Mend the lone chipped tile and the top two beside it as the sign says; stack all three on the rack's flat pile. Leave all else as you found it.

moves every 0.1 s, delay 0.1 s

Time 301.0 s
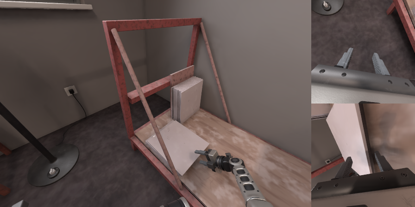C538 R564677345447563557543578454064e570607256 L419639270493587549599500514055e450600177 E482537

R501500498
hold
R500500500
R502497506
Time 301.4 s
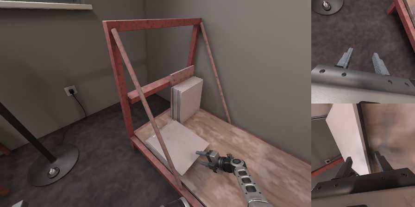C538 R565677344447563556543578454064e571607255 L419639270493587549599500514055e450600177 E482537

R505492514500499500500
R502491518
R495495516
R490499513
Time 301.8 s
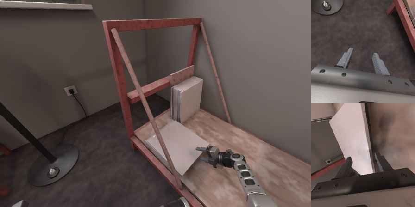C538 R565674350446563556543578454064e572606259 L419639270493587549599500514055e450600177 E482537

R489500511
R489500511
R486497515
R486496514
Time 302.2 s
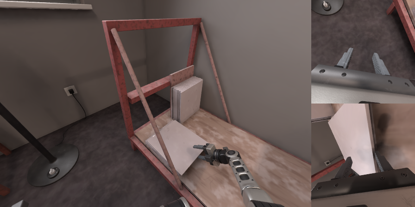C538 R563675354448565555544576452065e571605263 L419639270493587549599500514055e450600177 E482537

hold
R499487500
R510473490503501502497
R517460484502503501500
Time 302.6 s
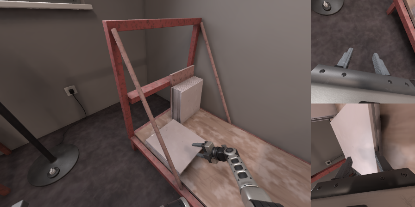C538 R562671355447564556544577453063e570605263 L419639270493587549599500514055e450600177 E482537

R516448485502505501500
R514439489502507502500e507500466
R512437491502508502496
R512436492502508502500
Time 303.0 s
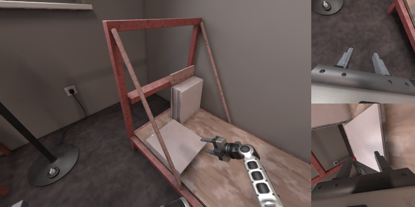C538 R569648349451562562538579452057e575606248 L419639270493587549599500514055e450600177 E482537

R513436491502508502500
R514436491502508501500
R513436491502509501497
R513437492502509501500
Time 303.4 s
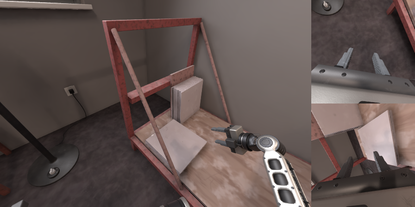C538 R574621345458559569531581450054e578604240 L419639270493587549599500514055e450600177 E482537

R513437492502508501500
R513437492502508501500e513494509
R512437491502508502496e515493514
R513437492502508502500e520491519
